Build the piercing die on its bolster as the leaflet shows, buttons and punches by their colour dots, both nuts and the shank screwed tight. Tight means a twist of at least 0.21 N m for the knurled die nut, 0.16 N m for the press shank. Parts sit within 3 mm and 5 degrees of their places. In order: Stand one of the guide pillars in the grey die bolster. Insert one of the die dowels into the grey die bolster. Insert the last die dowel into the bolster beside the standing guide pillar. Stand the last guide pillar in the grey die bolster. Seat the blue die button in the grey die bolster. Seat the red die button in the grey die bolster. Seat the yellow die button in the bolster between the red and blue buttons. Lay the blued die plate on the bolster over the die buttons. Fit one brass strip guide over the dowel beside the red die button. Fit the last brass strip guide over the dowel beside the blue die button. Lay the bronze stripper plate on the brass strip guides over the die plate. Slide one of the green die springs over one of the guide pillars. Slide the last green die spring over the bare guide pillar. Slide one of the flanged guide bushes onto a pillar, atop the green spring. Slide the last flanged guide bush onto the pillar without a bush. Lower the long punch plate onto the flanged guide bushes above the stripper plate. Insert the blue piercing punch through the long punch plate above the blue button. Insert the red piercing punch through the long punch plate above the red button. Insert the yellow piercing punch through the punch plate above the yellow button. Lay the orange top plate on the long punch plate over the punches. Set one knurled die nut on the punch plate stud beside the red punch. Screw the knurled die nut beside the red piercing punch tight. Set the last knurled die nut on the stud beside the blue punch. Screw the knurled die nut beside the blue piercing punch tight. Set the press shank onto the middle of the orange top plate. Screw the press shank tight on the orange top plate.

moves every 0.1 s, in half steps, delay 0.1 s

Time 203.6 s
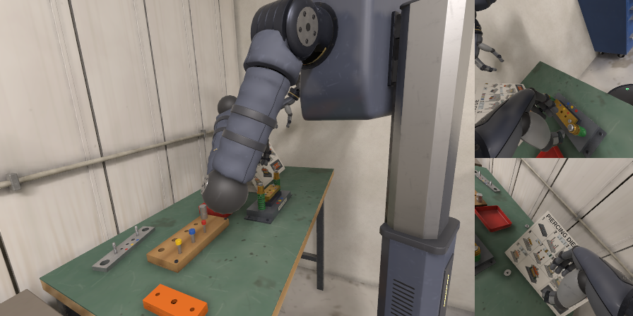C512 R550523525500600501402500521039t515520624i521574625m504574626r488575622l472576609e652471508 L512547438500600500426500433034t515478624i521429625m504429625r487428621l473427610e487540357

L504500501505506495500
L506498501506506491500
L505496503509508488500
L507496504512510484500e495494485
L507494506514512482500e492492482
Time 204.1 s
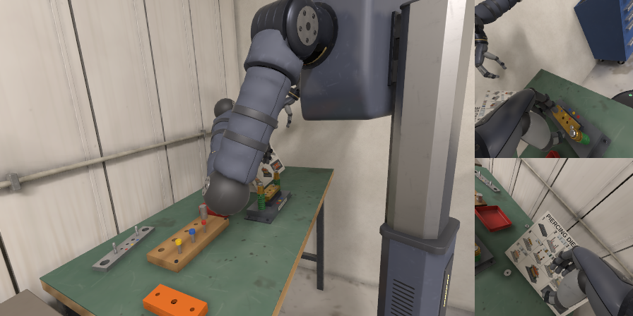C512 R550523525500600501402500521039t515520624i521574625m504574626r488575622l472576609e652471508 L514546439508599506422510438034t515478624i521429625m504429625r487428621l473427610e488540356

L505488507519512479500e494494480
L502482509521510476500e497494477
L498478510524506472500e495492474
L491474512528502471500e496492471
L484468517533498470500e496492471
